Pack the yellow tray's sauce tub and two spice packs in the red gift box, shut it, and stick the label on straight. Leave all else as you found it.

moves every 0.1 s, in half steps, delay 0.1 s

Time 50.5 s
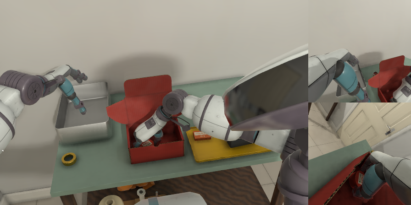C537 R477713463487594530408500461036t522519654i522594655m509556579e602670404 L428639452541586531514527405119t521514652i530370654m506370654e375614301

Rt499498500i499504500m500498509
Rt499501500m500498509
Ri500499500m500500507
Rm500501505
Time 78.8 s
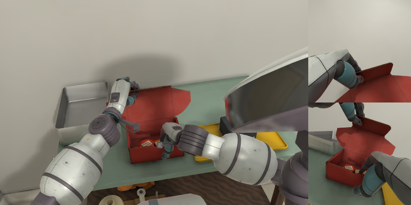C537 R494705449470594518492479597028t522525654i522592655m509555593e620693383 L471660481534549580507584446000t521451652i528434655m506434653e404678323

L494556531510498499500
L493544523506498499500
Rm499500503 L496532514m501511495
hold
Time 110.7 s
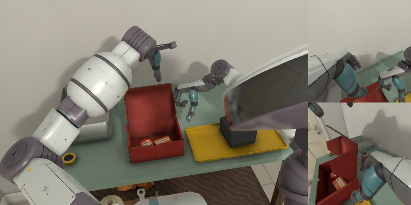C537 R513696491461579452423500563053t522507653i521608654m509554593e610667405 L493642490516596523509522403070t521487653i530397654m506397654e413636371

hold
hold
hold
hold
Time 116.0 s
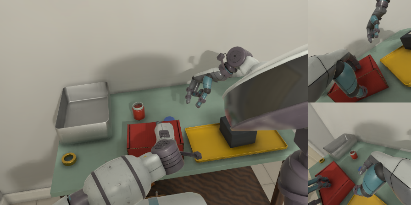C537 R530682493453570446446525580023t521527653i522587655m509554593e624663405 L497701448494590544511544411068t521486653i530399655m506397654e406671337

R555478493477530491500t501511497i502485497m500500497 L496434503t500499500i500502500m500501501e491472519
R557482494477530491500t500501500i500499500m500501500 L476440515499502496500t500495500i500505500m500505501e477462507
R559486494477528491500t500506499i500497499 L452450530499504492500t500492500i500508500m500508500e463454487
R557490494475528489500t501515497i502489497m500500498 L426464542500506486500t500489500i500510500m500510500e454450468
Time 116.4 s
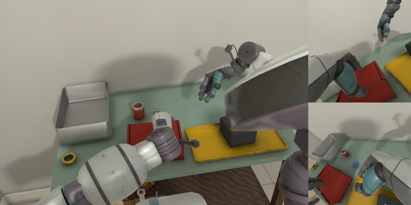C537 R541678492446565446466541584013t522534652i523580654m509554591e634661403 L494689450496590543511543411062t521484653i530403655m506400655e403666339

R557490494475530489500t500499501i500502501m500500501 L410470551502506484500t500490500i500505500e451448459
R558490492477528489500t500505499i500496499m500500499 L404476554502508484500t500497500i500504500m500505500e451450457
R562490492477528491500t499490503i498511503m500500502 L404474554502508482500t500497500i500502500m500505500e459452462
R561494494477528491500t500493501 L410476551502508484500i500503500m500502500
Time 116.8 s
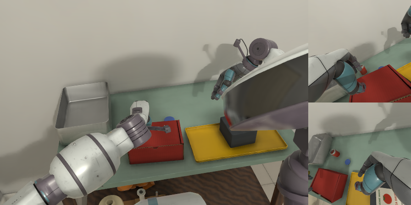C537 R553675490439560448487557581006t522539652i524576653m509555591e643659400 L477683461507590543511543410045t522475653i530410654m506409655e394656333

R559500494477528491500 L421478544502506486500t501487498i500509499m500504499
R557506494477528489500t500497500 L439484534502504488500t500499500i500501500m500501500
R558512492477530489500e536488487 L456488524501504492500i500498500
R560514492475530491500 L478496513501502496500
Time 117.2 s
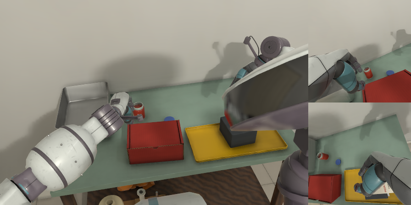C537 R564676489433556452508570571017t522532653i523584655m509554593e650658398 L463679469517588543512542410034t522468653i530415654m506412654e389648328

R560516492477528491500
R558520492477528491500 L500502500
R556520491477528489500
R556520491475528489500
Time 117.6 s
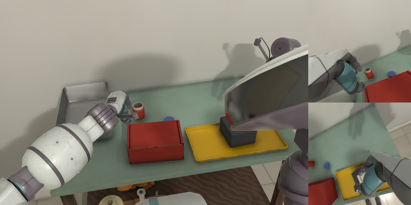C537 R575678488427553458524578557017t521532653i523584655m509554593e657656394 L461679470518588543512542410040t521472653i530412654m506412655e388647327

R554522491477528489500
R554528491477528489500
R552530491477528489500
R551532493477530491500
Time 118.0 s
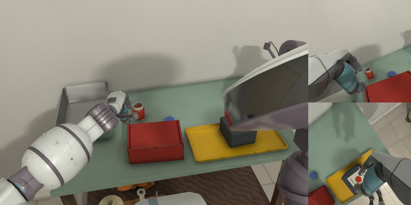C537 R587684486422552465541584534017t521532653i523584655m509554593e662656391 L461679470518588544512542410040t521472653i530412654m506412655e388647327

R551532493477530491500
R549534493475528489500
R547530492477528489500
R545530494479526491500e513494494 L500500500
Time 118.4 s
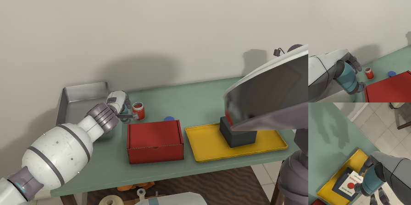C537 R597690485419552474552585510017t521532653i523584655m509554593e665657389 L461679470518588544512542410040t521472653i530412654m506412655e388647327

R541526493481524491500
R531520494485518492500
R521514495489512494500
hold
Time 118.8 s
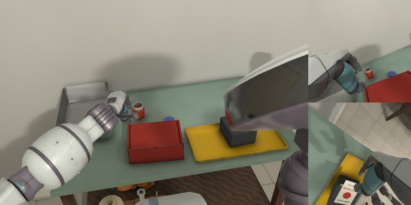C537 R605696484418554480556582491017t521532653i523584655m509554593e667656387 L461679470518588544512542410040t521472653i530412654m506412655e388647327

R502502500
hold
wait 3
R500498500
hold
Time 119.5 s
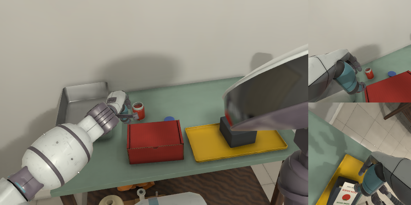C537 R606696484418554480556582489017t521532653i523584655m509554593e667656388 L461679470518588543512542410040t521472653i530412654m506412655e388647327

hold
hold
R488506496
R475514493
R463520491
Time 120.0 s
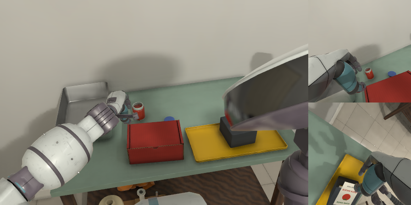C537 R605696484418554480556582489017t521532653i523584655m509554593e667656387 L461679470518588543512542410040t521472653i530412654m506412655e388647327

R459518490t500502500i500498500
R461516491t500503500i500497500
R467514492t500506499i501493499m500500498
R473510492t499500500i500499500m500500501
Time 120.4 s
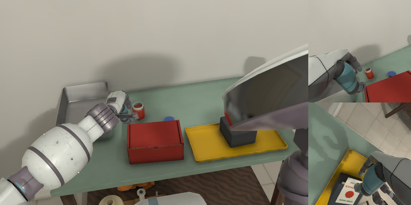C537 R598699482418554480556582489016t522533653i523583655m509554593e664659387 L461679470518588543512542410040t521472653i530412654m506412655e388647327

R476508495t500500501m500500501
R486504498
R494502499
hold
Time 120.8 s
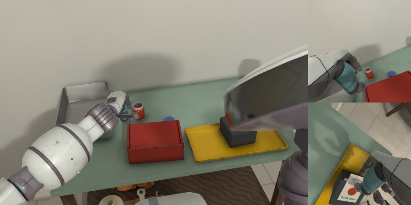C537 R592702481418554480556582489013t521534654i523581655m509554593e663661388 L461679470518588543512542410040t521472653i530412654m506412655e388647327

Rt500505499i501496500
Rt500507499i501494500
hold
Rt500504500i500494500
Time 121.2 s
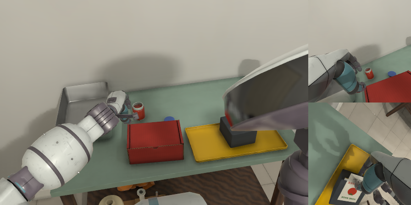C537 R592702481418554480556582489006t521539653i524577655m509554593e663661387 L461679470518588543512542410040t521472653i530412654m506412655e388647327

Rt500503500i500495500
Rt500503500i501494500
Rt500504500i501494500
Rt500504500i501494500
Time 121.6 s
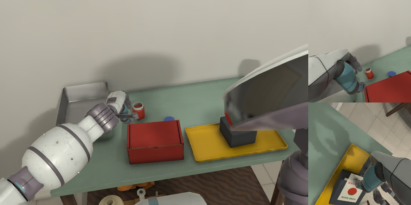C537 R592702481418554480556582489000t522543653i524572655m509554593e663661387 L461679470518588543512542410040t521472653i530412654m506412655e388647327

Rt500499500
Rt500502499i500497498m500500499
Rt501506498i501494497m500499496
Rt501508498
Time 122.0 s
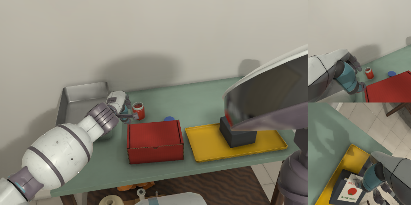C537 R592701481418554480556582489000t521543653i525566655m509554593e663661387 L461679470518588543512542410040t521472653i530412654m506412655e388647327

Rt501509498i501496499m500500496
Rm500500496
Rt501509497i501495498m500500496
Rt501510497i501493498m500500496
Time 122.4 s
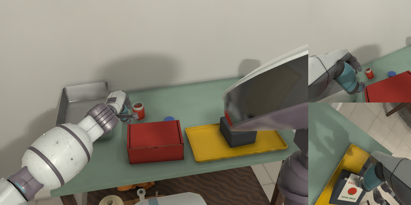C537 R592701481418554480556582489000t522545653i525565654m509554587e663661387 L461679470518588544512542410040t521472653i530412654m506412655e388647327

Rm500500496
Rm500500496
Rm500500496
Rm500501497
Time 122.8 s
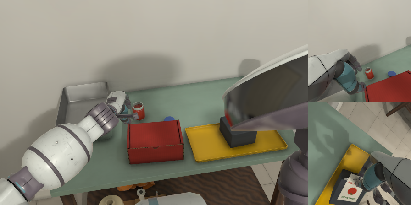C537 R592701481418554480556582489000t522546653i526564654m509554582e663661387 L461679470518588544512542410040t521472653i530412654m506412655e388647327

Rm500501498
Rm500502498
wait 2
R504490501
R506474501
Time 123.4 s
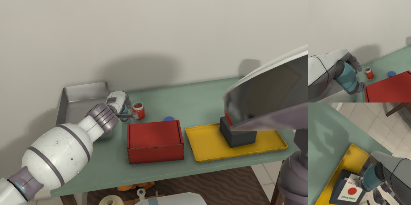C537 R592701481418554480556582489000t521546653i526564654m509556578e663661387 L461679470518588544512542410040t521472653i530412654m506412655e388647327

R508456503t502511497e509478507
R512442504i501494498e519460511
R512430502e523448511
R506424501i501493497e522442513
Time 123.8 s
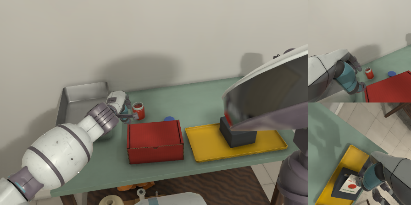C537 R594692481418554481556582489000t522548652i526564654m509556578e665657389 L461679470518588543512542410040t521472653i530412654m506412655e388647327

R488424500500500498500i501492497e514444516
R462434495e499462520
R431454491501502496500e481484522
R407478486501504494500
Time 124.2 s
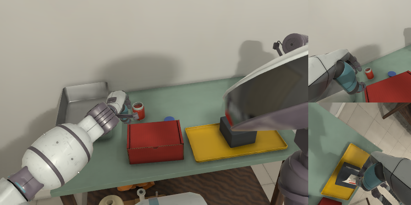C537 R590677480419555481557581489000t522549652i525564654m509556578e668646392 L461679470518588543512542410040t521472653i530412654m506412655e388647327

R393492484501504494500
R390496481501504494500
R390496481501506494500
R392494481501506494500
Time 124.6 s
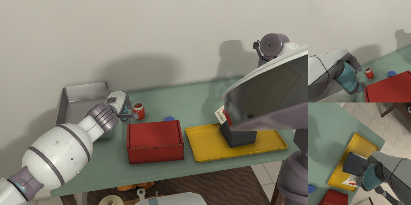C537 R568676477421559484561579488000t522549652i525564654m509556578e659648397 L461679470518588543512542410040t521472653i530412654m506412655e388647327

R391494483503504496500e443504531
R391494483503504496500e439500530
R392496481501504494500e433502529
R392496481501504494500e427502531
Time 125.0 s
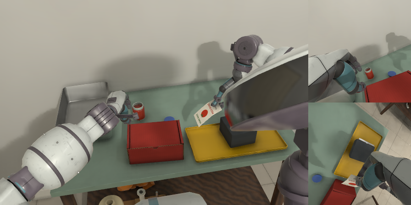C537 R546675473422562488563577487000t522549652i525564654m509556578e648649403 L461679470518588544512542410040t521472653i530412654m506412655e388647327

R392496481501504494500
R393494482501506494500
R392496481501506494500
R392496481503506494500
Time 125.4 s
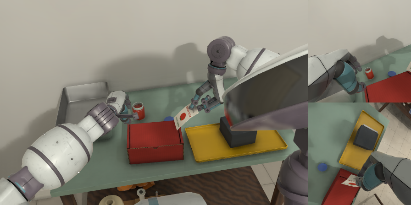C537 R524674470425565491566574484000t522549652i525564654m509556578e632649409 L461679470518588543512542410040t521472653i530412654m506412655e388647327

R392494481503504494500e414490523
R393496482503504494500e414486521
R399494484503504496500e417486517
R411496484501504496500
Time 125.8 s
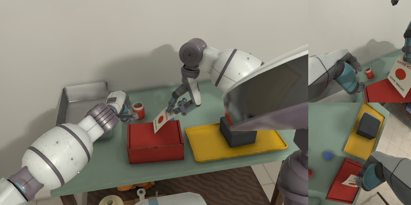C537 R502673466427569494568571484000t522549652i525564654m509556578e614648414 L461679470518588543512542410040t521472653i530412654m506412655e388647327

R433496489501504496500
R455498492
R476498497
hold
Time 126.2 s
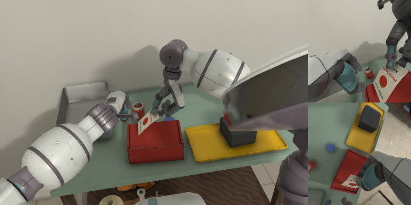C537 R489673464429570495570569482000t522549652i525564654m509556578e601646415 L461679470518588543512542410040t521472653i530412654m506412655e388647327

R500500500t503509498
hold
R500502500
R502514500
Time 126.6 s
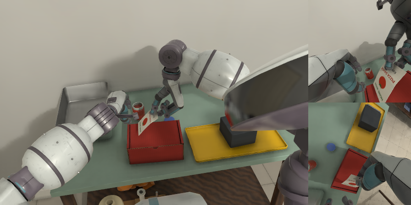C537 R489673464429570496570570482000t522549653i525564654m509556578e600646415 L461679470518588543512542410040t521472653i530412654m506412655e388647327

R508528501500502498500
R512540500501502496500
R516542500501500494500
R518546500501500492500
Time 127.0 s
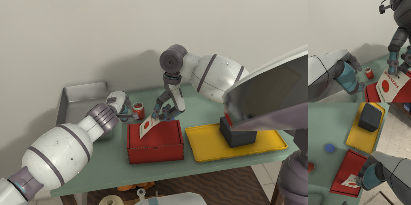C537 R491679464430571496571568482000t522549653i525565654m509556578e601648415 L461679470518588543512542410040t521472653i530412654m506412655e388647327

R518544500501500490500 L502502500
R516536500501500492500e508504497 L514510498500502500500
R516528502501500494500e510502499 L529522496500506500500
R516524502e510504499 L545536494500508500500
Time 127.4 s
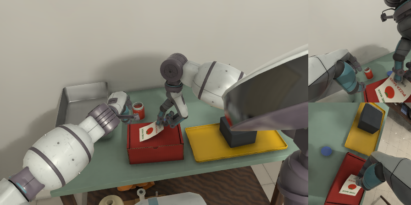C537 R494687464434575497574565482000t522549653i525565654m509556578e602651414 L462680470518588543511542410040t521472653i530412654m506412655e388648327

R516526500499500496500 L555544493500510500500
R514522500499500496500 L549544494500508500500
R512520500501500496500t503506498i501494498 L535542497500506500500e511518506
R506512499t501502499i500498499 L519540496
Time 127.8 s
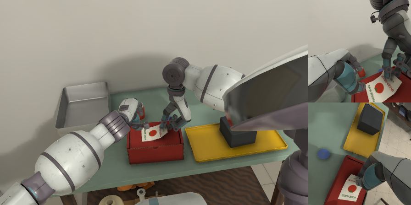C537 R497692465436577496576563482000t522549653i525565654m509556578e604652413 L472687468521588542506542409040t521472653i530412654m506412655e391653330

R502504500t500499500i500501500 L510534499500502498500
L504534499
Rt500499500i500501500 L500530500
R500498500t500499500i500501500 L498526500
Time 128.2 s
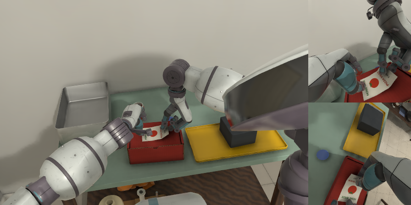C537 R498693465436577497576562482000t521548653i525566655m509556578e605652413 L475694468522588542504542409037t522469653i530412654m506412655e393656330

Rt500497500i499503500
R499500504t500492500i498510500m500499504 Lt499507501
R499498504t500491500i498513500m500498509 Lt498509502
Rt500495500i498513500m500498509 Lt498510502
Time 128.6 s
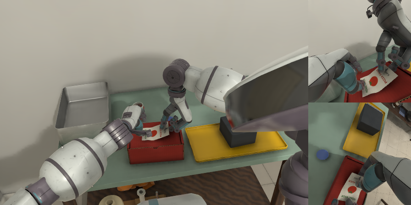C537 R498693464436577497576562483000t521543653i524570654m509555580e605652413 L475695467522588541504541409034t523466652i530412654m506412655e393656329

R506496503i499510500m500500505 Lt496512502
R520496505m500501504 Lt496513502
R535494507i499506501m500500503 Lt495514502
R546492506i499504501m500500503 L499520504t493515502
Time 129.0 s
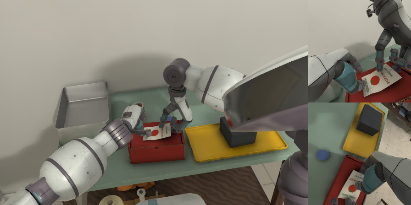C537 R499692464436577497576562483007t521539653i524579654m509555589e605652413 L475695468523588541505542409034t526466652i530412654m506412655e393656329

R554486507i499503501m500500503 Lt491516502
R550480505 Lt490517502
R550474501t500494500i499504500 Lt491518502
R550462491t500491500i499508500e554474501 Lt491519501
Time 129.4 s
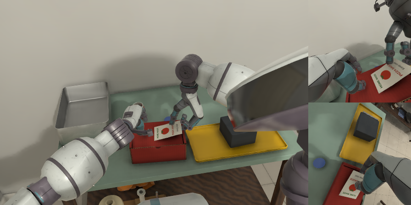C537 R510688465436577497576562483009t521539653i523582655m509555592e614652412 L476695468523588542505542409035t524467653i530412654m506412655e393657330

R551450481t500488500i498512499e568446507 Lt490520501
R555434469t500488500i498514499e581416511 Lt489521501
R558426461t500489501i498514499e588402508 L494520501
R556426459t500490500i499513499e577416500 L496508499t488522501
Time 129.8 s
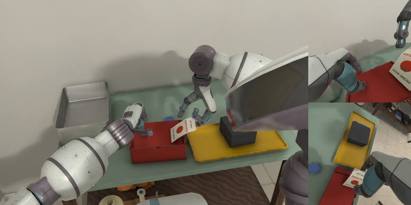C537 R521677459436577498576562483030t521526653i521597654m509555592e627642413 L476695468523588542505542409036t524468653i530412654m506412655e393657330

R551434463e567422495 L500496500t488523501
R538450471e549438494 L502486500t489522500
R527464481i500500501e535450495 L504482501
R513482490i500497501e516472498 L502486500t498508499
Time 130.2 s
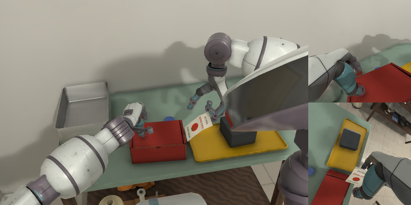C537 R530666453436577498576562483042t521518653i520607653m509555592e642627412 L476692468523588542505542409050t515482654i530412654m506412655e393656330

Ri501495501 Lt504495500
Ri501494500 Lt508485500
Ri501495500 Lt508484500
Ri500496500 Lt506488500
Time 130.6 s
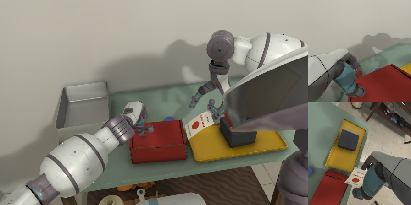C537 R531663451436577497576562482040t521518653i521601654m509555592e644623412 L476691468522588542505542409049t517481654i530412654m506412655e393655331

Ri500497500
hold
R500502500i500498500
hold
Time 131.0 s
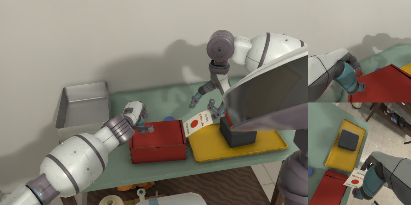C537 R531663451436577497576562482039t521518653i521598654m509555592e644623412 L476691468522588542505542409041t521473654i530412654m506412655e393655331

hold
hold
R487502506500500502500t500501500 L488488500
R472504512t500505500 L476472499
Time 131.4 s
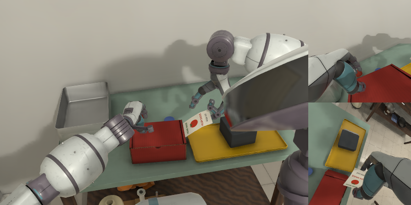C537 R531663451436577497576562482038t521518653i521597654m509555592e644623412 L476691468522588542505542409040t521473654i530412654m506412655e393655331

R459504517499500504500t500508500 L462458499
R453504520499502506500t500511500 L456454498500502500500
R453504520499502506500t500510500 L458456498e478456485
R453504520501500506500t500509500 L470464498e483464490
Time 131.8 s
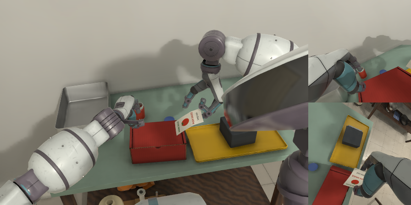C537 R523664455434575496574565481029t521527653i521597654m509555592e638624414 L468682468522588542504542409040t521473654i530412654m506412655e389650328

R453504520501500506500t500509500 L484482498
R455508520501502506500t500509500
R455508518501502506500t500502500
R458508514t500498500i500496500m500500499
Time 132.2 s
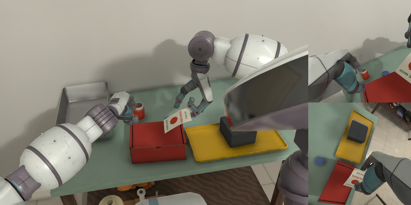C537 R514665458431573496572567481019t521536653i521597654m509555592e630626416 L466679468522588542504542409040t522473654i530412654m506412655e387645327

R458510511499500504500t501500499i501492500m500500496
R458510511501500504500t501504498i501490499
R460512511501500504500m500500496e471502506
R460512509501500504500t500507499i501492499m500500496e471500506
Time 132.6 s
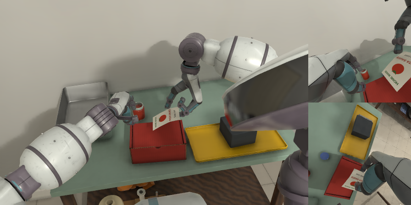C537 R504667462429570496570569482013t522539652i522588654m509555589e622627418 L465679468522588542504542409040t522473654i530412654m506412655e387645327

R460512509499500504500m500500496
R460512509499500504500t500505500m500500496
R464512509t500504500i500496500m500500496
R471512508502502502500t500504500i500496500m500500496
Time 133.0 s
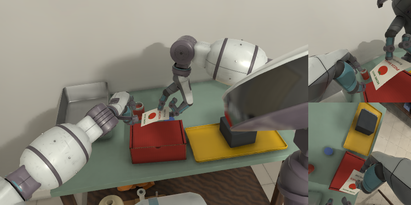C537 R497669463427569496568571481004t522544651i523582653m509555584e615628419 L466679468522588542504542409040t522473654i530412654m506412655e387645327

R481506504t500504499i500496499m500500496
Rt500504499i500496499m500501497 L500500500
R500500500500500502500t500504499i500496499
hold
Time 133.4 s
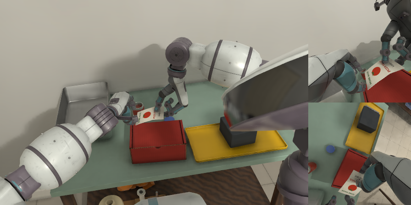C537 R493670464427568497567572481000t522549650i524577653m509555579e612629419 L465679468522588542504542409040t522473654i530412654m506412655e387645327

hold
R512508500t500500501i500500501
R522518501500498498500t499497501i499504501
R522528501501492494500i499504501m500500501
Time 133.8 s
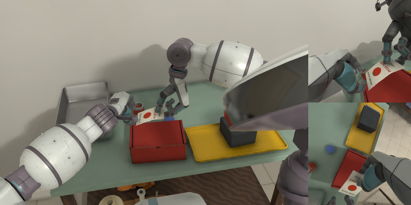C537 R494672464426568497567572481000t522551651i524576653m509556579e613629419 L465679468522588542504542409040t522473654i530412654m506412655e387645327

R514532502501488490500t500498501i500502501m500499502
R504536503502486488500t500501500i500499500
R500538502501488490500t500502500i500497500m500500501
R500536500501492494500t500503499i500496499m500501499
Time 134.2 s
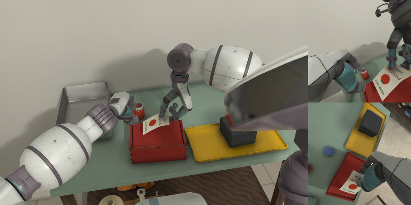C537 R497678465431572491573568488000t522549651i524578654m509555581e612631419 L466679468522588542504542409040t522473654i530412654m506412655e387645327

R502534500501496496500t500503499i500496499e494506499
R500532500t501504499i501496499e494506499
R500528500m500500499e498508498
R500518500t500502500i500499500
